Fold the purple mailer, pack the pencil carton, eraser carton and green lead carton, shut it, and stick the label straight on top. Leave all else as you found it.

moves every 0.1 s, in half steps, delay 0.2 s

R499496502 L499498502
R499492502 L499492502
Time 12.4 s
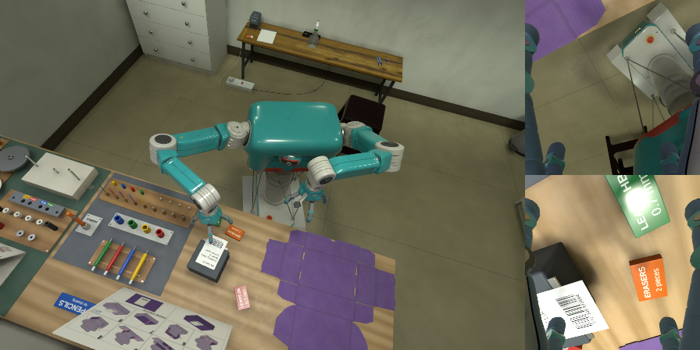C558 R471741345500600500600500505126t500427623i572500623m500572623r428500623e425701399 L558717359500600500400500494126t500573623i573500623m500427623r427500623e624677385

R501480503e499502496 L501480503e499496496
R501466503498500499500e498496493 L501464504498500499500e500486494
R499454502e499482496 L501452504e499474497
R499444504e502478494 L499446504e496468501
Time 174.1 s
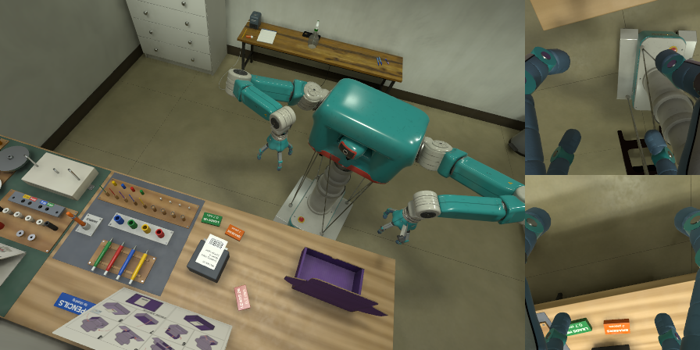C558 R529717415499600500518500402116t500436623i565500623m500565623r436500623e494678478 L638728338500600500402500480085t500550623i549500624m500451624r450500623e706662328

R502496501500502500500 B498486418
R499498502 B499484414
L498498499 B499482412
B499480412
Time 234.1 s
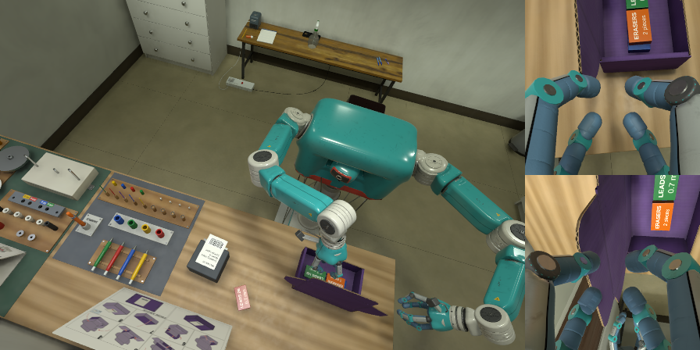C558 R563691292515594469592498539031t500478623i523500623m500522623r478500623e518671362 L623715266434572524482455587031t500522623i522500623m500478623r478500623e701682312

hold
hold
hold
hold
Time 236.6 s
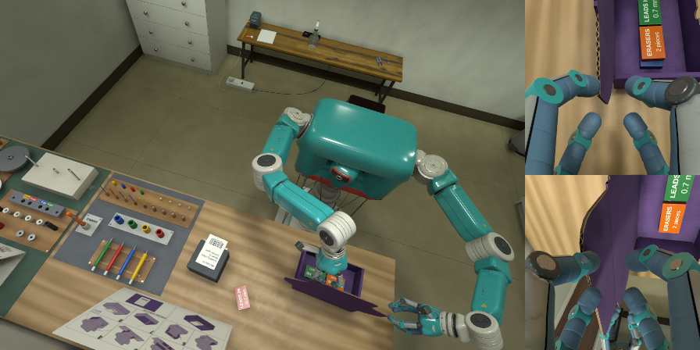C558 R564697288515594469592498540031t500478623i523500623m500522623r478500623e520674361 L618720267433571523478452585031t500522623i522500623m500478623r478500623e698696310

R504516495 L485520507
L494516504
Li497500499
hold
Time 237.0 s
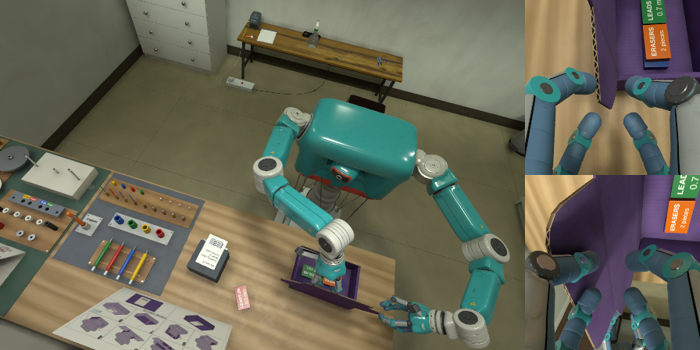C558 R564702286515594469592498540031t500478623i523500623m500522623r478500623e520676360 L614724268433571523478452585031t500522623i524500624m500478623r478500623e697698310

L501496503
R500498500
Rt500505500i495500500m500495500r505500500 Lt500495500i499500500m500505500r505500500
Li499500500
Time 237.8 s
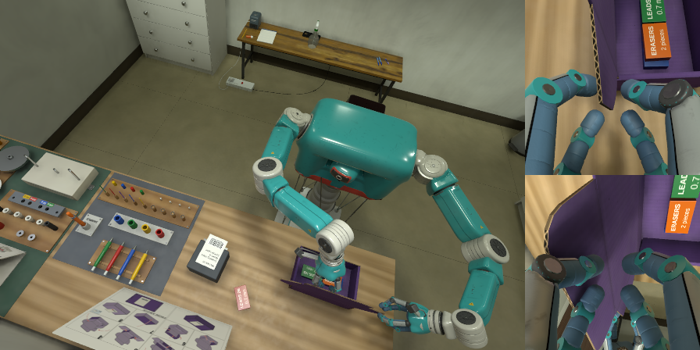C558 R564701286515594468592498539021t500483623i518500623m500518623r482500623e520676360 L614724268433571523478452585021t500517623i523500623m500482623r482500623e697698310

Rt500505500i494500500m500494500r506500500 Lt500495500m500506500r505500500
Rt500505500i494500500m500494500r506500500 Lt500495500m500506500r505500500
Rt500505500i494500500m500494500r506500500 Lt500495500m500506500r506500500
Rt500505500i494500499m500494499r506500499 Lt500495500m500501499r506500500
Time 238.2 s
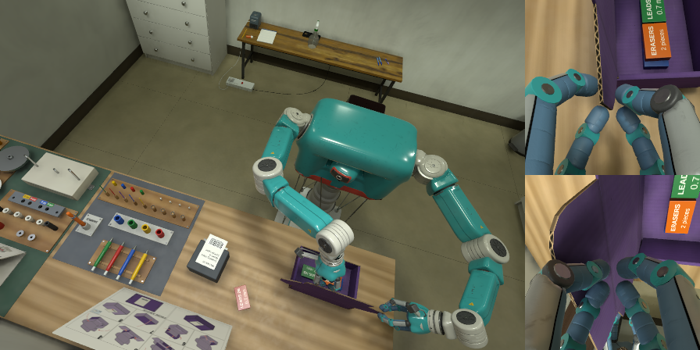C558 R564702286515594469592498539009t500489623i512500624m500512624r489500624e520676360 L614723268433571523478452585009t500511623i523500623m500488624r488500623e697698310

Rt500505500i494500499m500493499r506500499 Lt500495500r506500500
Rt500502499i497500498m500496498r504500498 Lt500497500i499500500m500503499r504500499
Rt500505497i492500496m500492496r509500496 Lt500496497i494500498m500509497r507500496
Rt500506497m500491496 Lt500492495i487500496m500515494r514500492
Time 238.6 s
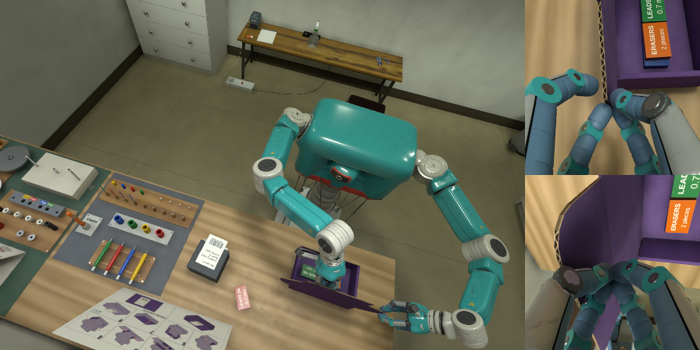C558 R564702286515594469592498539001t500493624i508500624m500508625r492500625e520676360 L614723268433571523478452585003t500506624i524500623m500490623r492500625e697698310

Rr509500496 Lt500493496i491500497m500512495r511500494
Rm500492496
Ri492500497 Lt500493496i497500498m500511494r512500493
Lt500492495i495500498m500512493r513500492
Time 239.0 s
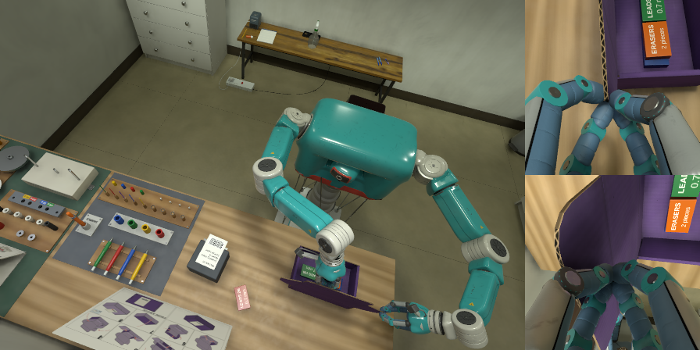C558 R564701286515594469592498539000t500493624i508500624m500507624r493500625e520676360 L614724268433571523478452585000t500506623i515500621m500494623r493500624e697698310

R503500510493496502500t500505497 Lt500491495i494500498m500513493r515500492
R507504524482490509500r508500496 Lt500490494i493500497m500514491r516500490
R508508531472490513500 Lt500489494i493500497m500516491r517500490
R509510529463494514500 Lt500488493i492500496m500517489r518500488
R510510525457498514500t500504497i493500496 Li491500495m500518488r519500487
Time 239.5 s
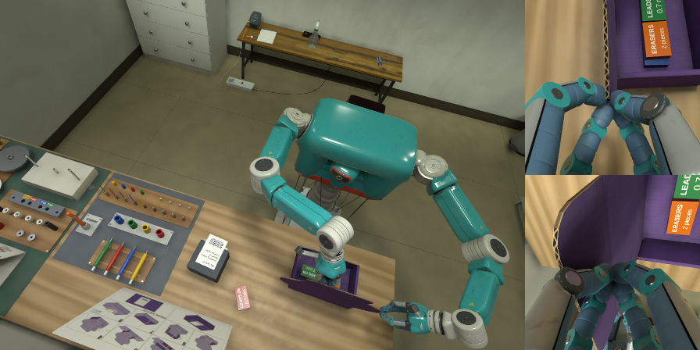C558 R565702288513591461590506543000t500493624i507500624m500507624r493500625e514678362 L614724268433571523478452585000t500505623i513500620m500494623r493500624e697698310

R509510522455500514500m500493496 Lt500486492i490500495m500519487r521500487
R507510522456500516500e471502515 Lt500486491i489500494m500520486r522500486
R508512520456500516500 Lt500485490i488500493m500521485r523500484
R507514517454500516500r507500496 Lt500484489i488500493m500523484r524500483
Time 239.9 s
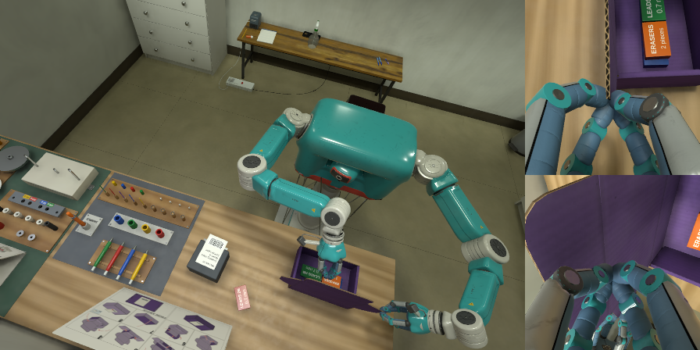C558 R567705292503575434587530539001t500493623i507500624m500507624r493500625e505679366 L614724268433571523478452585000t500505623i512500620m500495623r493500624e697698310

R505518517457500514500 Lt500483489i487500492m500524483r525500482
R504516514457500514500 Lt500482488i486500492m500525482r526500481
R504518512456500516500 Lt500482487i485500490m500526480r527500479
R505518510454500516500 Lt500481486i484500490m500526479r528500478
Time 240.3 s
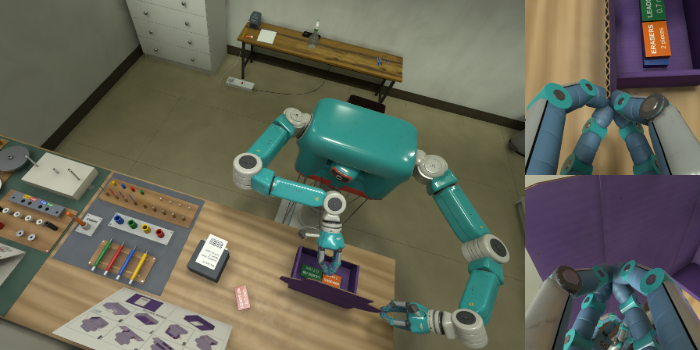C558 R568708295495550414582551525001t500493623i507500624m500507624r493500624e503684367 L614724268433571523478452585000t500505623i512500620m500495623r493500624e697698310

R504518508454500516500
R504518506454498516500
R502518505454500516500
R501518503454500516500m500494496
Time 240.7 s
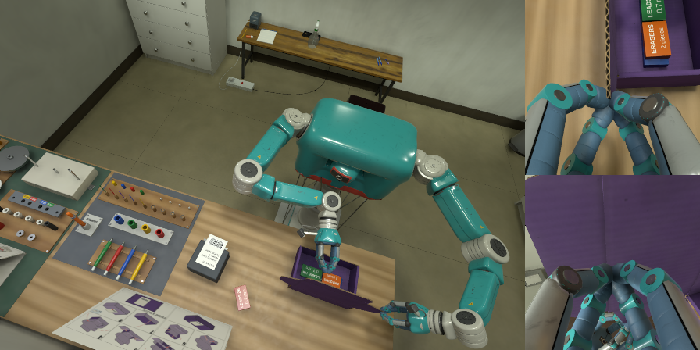C558 R568712297491519402575566506001t500493623i507500624m500507624r493500624e504692366 L614724268433571523478452585000t500505623i511500620m500495623r494500624e697698310

R500518500454500516500 Li485500491
R499520497454500516500i494500496e520538492
R499520497456500516500r506500496
R501514498466500511500t500504498
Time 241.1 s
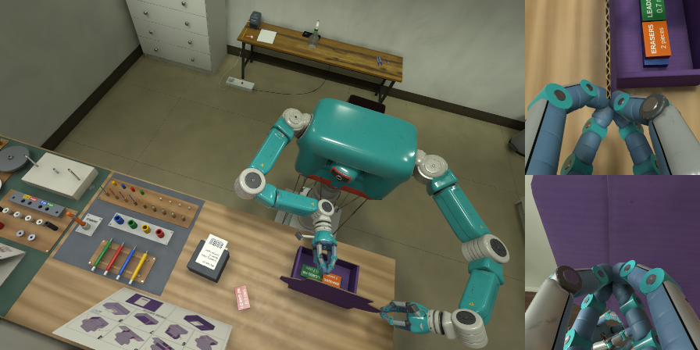C558 R568716297491484402566573483001t500493623i507500624m500507624r493500624e507701364 L614724268433571523478452585000t500505623i511500620m500495623r494500624e697698310

R502504501483500505500i494500497
R501492503507500498500
R501480504531500490500
R500470506548500485500
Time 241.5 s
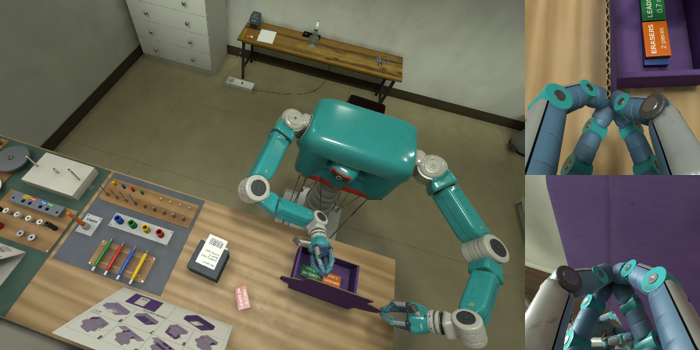C558 R568719296493466406561573469001t500493623i507500623m500507623r493500624e509705364 L614724268433571523478452585000t500505623i511500620m500495623r494500624e697698310

R502470507553500483500t500503498e478448507
R502470505553500483500
R500470500553500483500
R499470497555500483500
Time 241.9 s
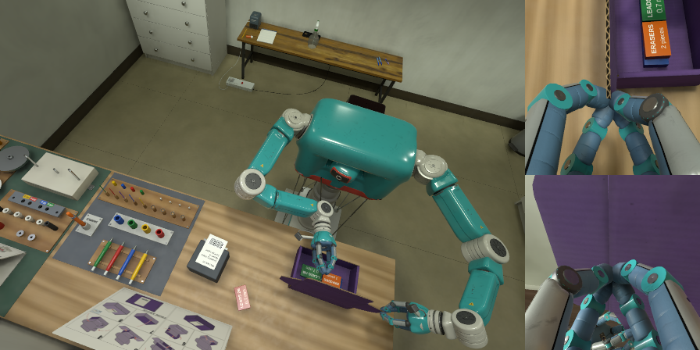C558 R568714297491500400570571494001t500493623i507500623m500507623r493500624e505695365 L614723268433571523478452585000t500505623i511500620m500495623r494500624e697698310

R498470495555500481500r506500497
R499478497541500485500
R501488503520500492500 Lt500480486
R501496503i494500497m500495497
